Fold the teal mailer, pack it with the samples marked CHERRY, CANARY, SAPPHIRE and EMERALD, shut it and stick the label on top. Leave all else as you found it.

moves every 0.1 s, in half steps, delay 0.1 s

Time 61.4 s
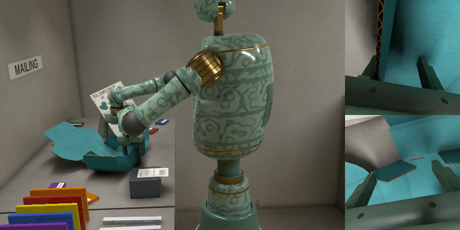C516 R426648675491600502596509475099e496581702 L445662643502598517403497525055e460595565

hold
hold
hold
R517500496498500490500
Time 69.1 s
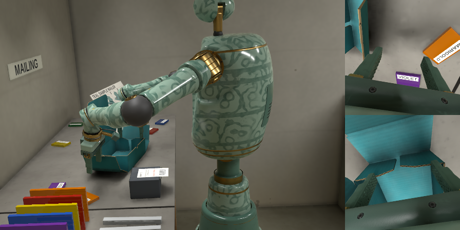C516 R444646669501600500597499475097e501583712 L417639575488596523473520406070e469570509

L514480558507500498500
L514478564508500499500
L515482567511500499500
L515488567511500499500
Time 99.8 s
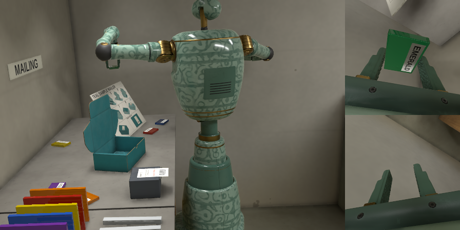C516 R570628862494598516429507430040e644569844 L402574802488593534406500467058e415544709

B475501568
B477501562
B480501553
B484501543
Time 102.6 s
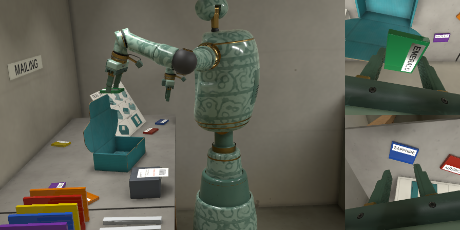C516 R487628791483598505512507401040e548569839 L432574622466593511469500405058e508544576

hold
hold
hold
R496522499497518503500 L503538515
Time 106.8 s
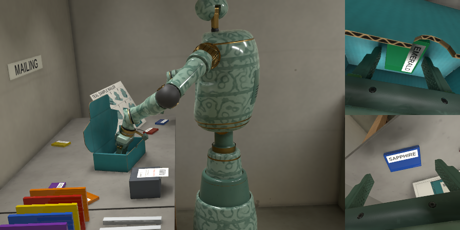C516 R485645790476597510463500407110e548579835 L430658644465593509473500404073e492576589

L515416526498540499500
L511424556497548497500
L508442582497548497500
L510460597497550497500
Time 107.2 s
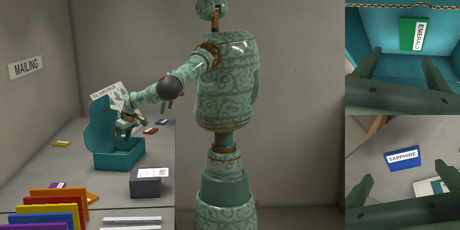C516 R485645790476597510463500407110e548579835 L433641650469594516451498413073e492569587

L515472601498550499500
L522482602498548499500
L528490601497546497511
L531494601497548497500
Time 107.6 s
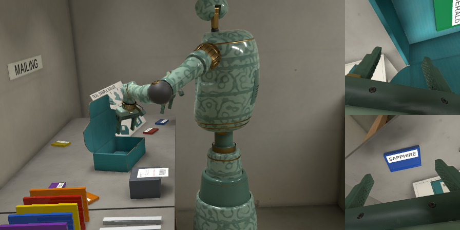C516 R485645790476597510463500407110e548579835 L437634675479595524419497441073e480577599

L532496599498548499500
L536500600498548499500
L538500599498546499500
L537502596498546499500
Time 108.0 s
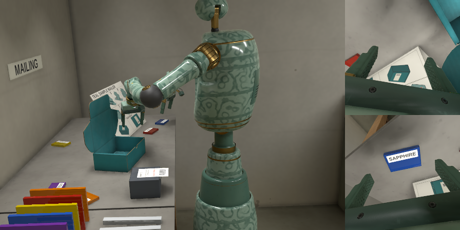C516 R485645790476597510463500407110e548579835 L443634694489595528405498469084e473582611

L536502598498548499500
L534502596498548499500
L534502596498548499500
L532504596498546499500
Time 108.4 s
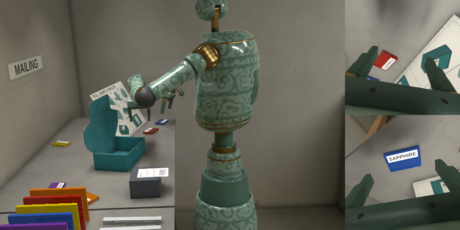C516 R485645790476597510463500407110e548579835 L451635716500596528400498506084e466586630

L527510595497544500500
L515526588498534499500
L506542570498522499500
L502532538
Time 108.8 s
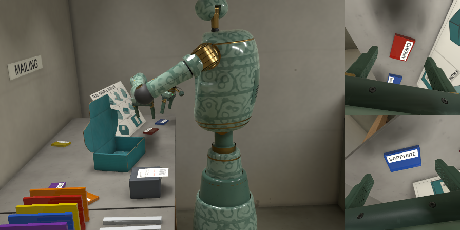C516 R485645790476597510463500407110e548579835 L457639738511597523408501539084e465588657

hold
L498500499
hold
R497504500 L502504501
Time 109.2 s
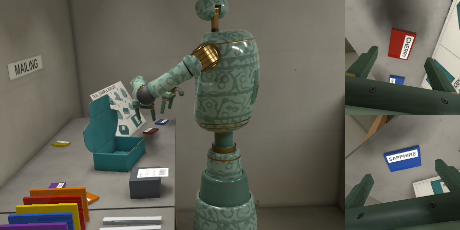C516 R485645790476597510463500407110e548579835 L457642741511597523409500541084e466589658

R486528507 L510528513
R475554511 L516554524
R471562513 L517564527
R474558510 L515558523
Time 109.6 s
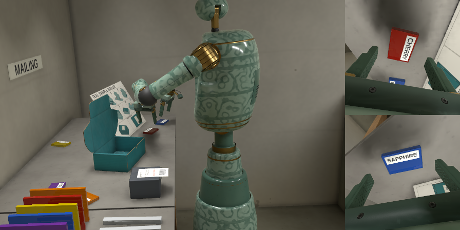C516 R482651791476597510463500407110e547582834 L458648744511597523409500541084e468592661

R482548506 L513550516502500501500
R489538504 L508540509
R494522501 L503522505
hold
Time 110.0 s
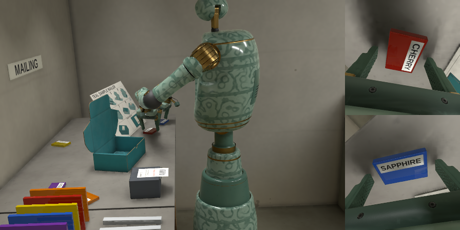C516 R478662793476597510463500407110e545587830 L461660748510597523409500541084e473597666

hold
R500498500499500502468 L500498497500500500466
hold
R500498500500500500500 L500498500
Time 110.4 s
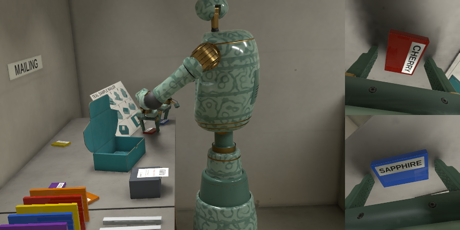C516 R477663793476597510463500407094e545587830 L461661748510597524409500541070e473597667

hold
hold
R501498498500500500492
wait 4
R500498500
hold
hold
hold
R501480498 L500472500
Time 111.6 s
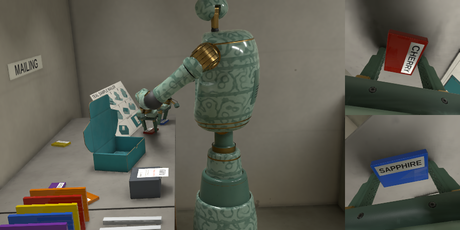C516 R477663793476597510463500407086e545587830 L461661749510597524409500541058e473597667

R501460498 L499444494500498500500
R503442500 L497432472500486500500
R503436500 L492436444500474500500
R501458498 L486450420500464500500
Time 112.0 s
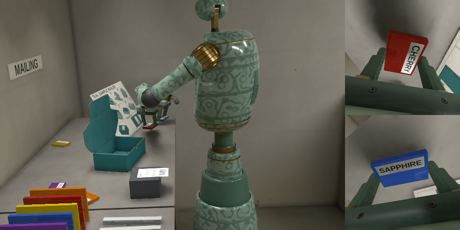C516 R477656793476597510463500407086e545584832 L460651746509597524407499536058e470594662

L479466407498456499500
L471474403498454499500
R501498498 L466476404500454500500
L463478404500454500500
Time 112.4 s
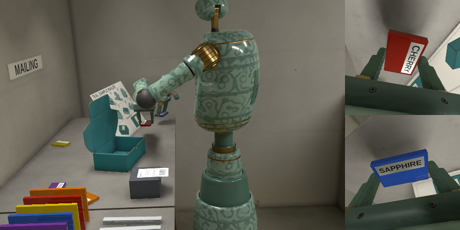C516 R477651793476597510463500407086e545582833 L456643727501597526400499506058e467590642

L464478402498452499500
R500498500 L465480401498452499500
L468484401500454500500
L472486399500454500500
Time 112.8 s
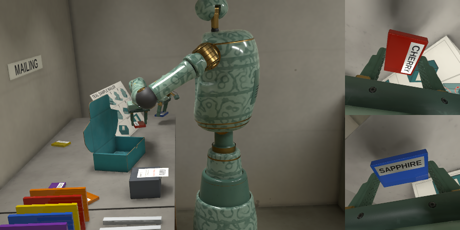C516 R477651793476597510463500407086e545582833 L448638706492597525404500471058e469585623

L476486397500454500500
L478488398498454499500
L478490398498454499500
L479492397500452500500
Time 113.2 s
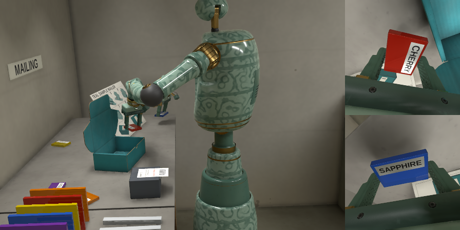C516 R477651793476597510463500407086e545582833 L442635684484597521420500440058e476578605

L480492395499454502500
L480494395499454502500
L482500397498454499500
L482510402498454499500
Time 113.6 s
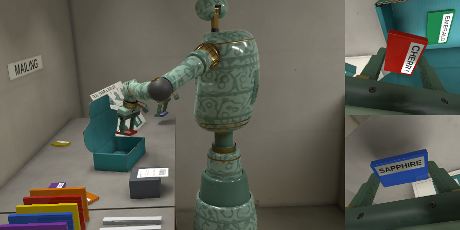C516 R477651793476597510463500407086e545582833 L437634661478596514447500415058e486570591

L483520411500456500500
L491514445500474500500
L500504482499492502500
hold
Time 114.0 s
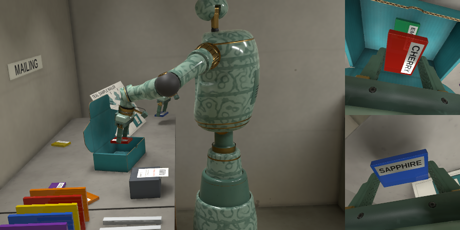C516 R477651793476597510463500407086e545582833 L434637643475597507473501404058e492565585

L502498501500500500500
hold
L500498500
L499504502
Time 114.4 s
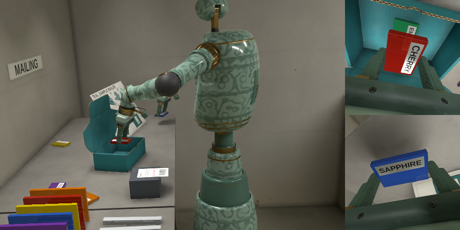C516 R477651793476597510463500407086e545582833 L434637643475597507474500403058e492565585

L492534504
L488568505500498500500
L485578506
L486570504
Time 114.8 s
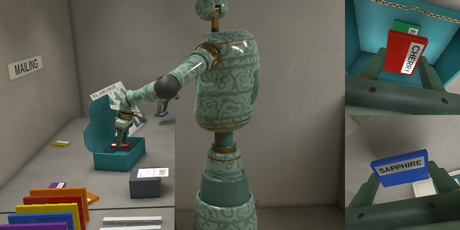C516 R477651793476597510463500407086e545582833 L432645643475597507474500403058e490569588

L493550502
L500534500500500500515
L502516501
L501504498
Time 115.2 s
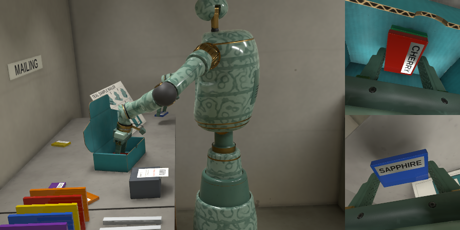C516 R477651793476597510463500407086e545582833 L430657644475597507475500403068e489576591

hold
hold
hold
L503472500
L507444498500496500500
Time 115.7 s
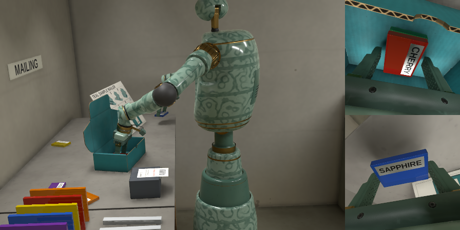C516 R477651793476597510463500407086e545582833 L430657644476597507475500403073e489576591

L509424486499488502500
L509416471499482502500
L505424447500478500500
L500438425501476498500
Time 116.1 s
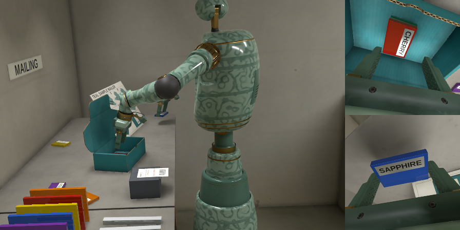C516 R477651793476597510463500407086e545582833 L432640639474596504484500401073e491568586

L497448409501476498500
L497452407500478500500
L496456408498478499500
L496456408498476499511
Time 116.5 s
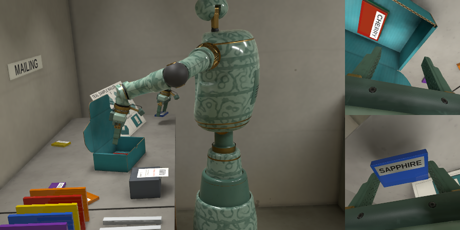C516 R477651793476597510463500407086e545582833 L431627617474597499504500400073e502553578

L496456408500476500500
L497456407500476500500
L497454407500478500500
L496454408498478499500
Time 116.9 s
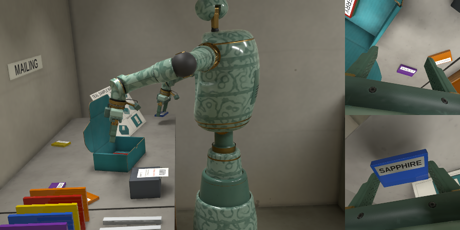C516 R477651793476597510463500407086e545582833 L430618597475597495522500402084e509544576

L496456408498476499500
L496458408500476500500
L496456408499478502500
L499454408497478500500
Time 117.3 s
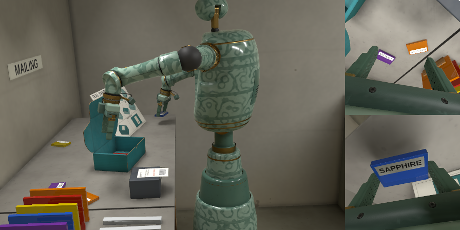C516 R477651793476597510463500407086e545582833 L430609579476597491537501407084e512541575

L499456408500478500500e501504498
L498460415500478500500
L498474449
L498492483
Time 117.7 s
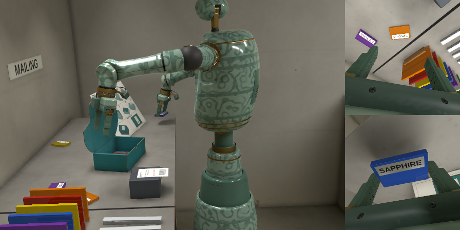C516 R477650793476597510463500407086e545582833 L429600560478597487551500414084e513541575

hold
hold
L503500500500498500500
B500501495
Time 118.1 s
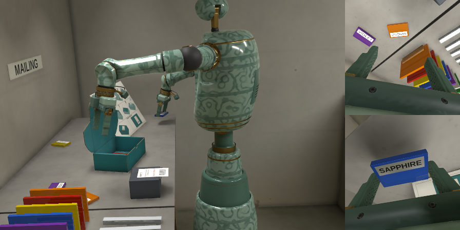C516 R477651793476597510463500407086e545582833 L429600560478597487552500414084e512541575

B499503487
B499504478
L500498500 B499506469
B499508460
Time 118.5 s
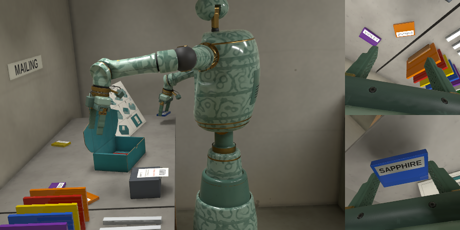C516 R483651796477597511457500410086e553582832 L420600566477597488547500412084e504541577

B498509452
B498510446
B498512439
B497513433
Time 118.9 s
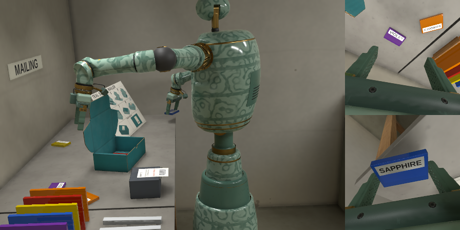C516 R496651802478597514445500417086e567582829 L402600583476597491534500406084e489541581

B497514428
B497515424
B498515422
B498515420
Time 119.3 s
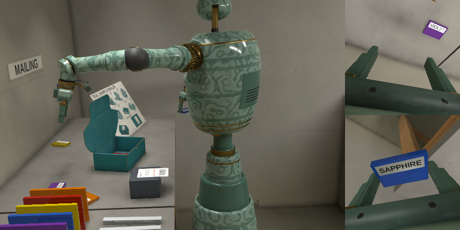C516 R521650808483597519426500433086e599582814 L375600620475597498509500400084e456541597

B497516420
B497516420
B497515422
B498514425
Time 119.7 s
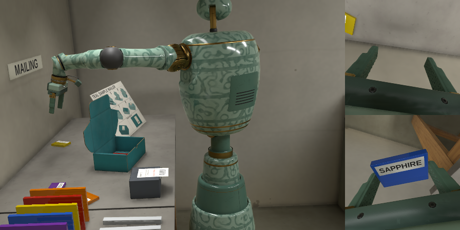C516 R543650808487597523413500451086e618582800 L360600656475597503488500401084e437541613

B498514428
B498513434
B497512439
B498511445
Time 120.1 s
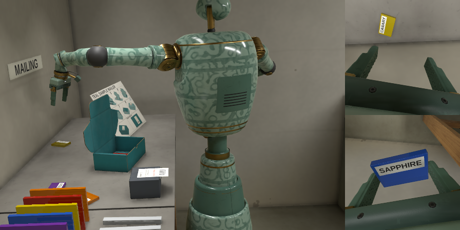C516 R564651804492597525405500470086e636582779 L353600694476597509467500406084e419541636

B498509453
B498507461
B499506469
B499505478
